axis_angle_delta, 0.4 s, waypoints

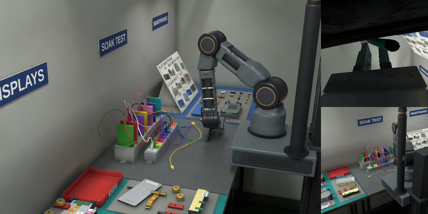R 312 -227 33, 3 -87 -49, 100 3 1, 19. Base. Camera -23 1650 802, 29 -89 -34, -95 -31 0

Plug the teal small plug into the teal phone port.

position: 0.0 0.0 -1.0; rotation: 0.08 -0.17 0.98 0.3
base: -0.1 0.0 0.0
